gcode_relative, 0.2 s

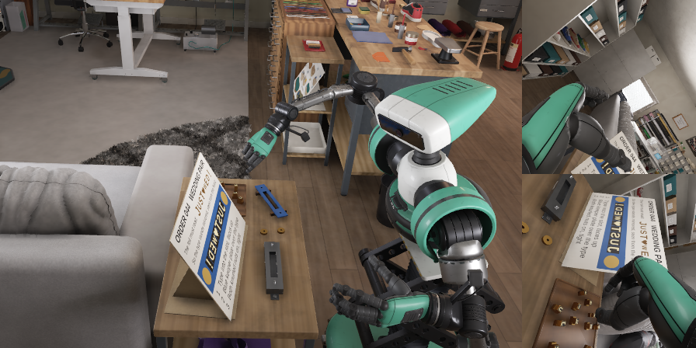R 545 -271 169, 46 -12 -88, 37 92 7, 18, tips 15 22 125, 15 66 126, 6 44 74, -10 40 66, -21 39 60. L 401 446 377, 65 -75 11, -76 -65 1, 96, tips 15 12 123, 21 -106 124, 4 -106 125, -13 -107 122, -28 -104 102. Base. Camera 678 1100 1029, -10 -84 -54, -99 9 6

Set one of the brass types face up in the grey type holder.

T1 G91 G1 X16.6 Y-2.4 Z-22.5 A-0.9 B0.7 C0.0 S9.9
T1 M100 (thumb) 0.1 -0.4 -1.0
T1 M100 (index) 0.1 -3.8 -1.0
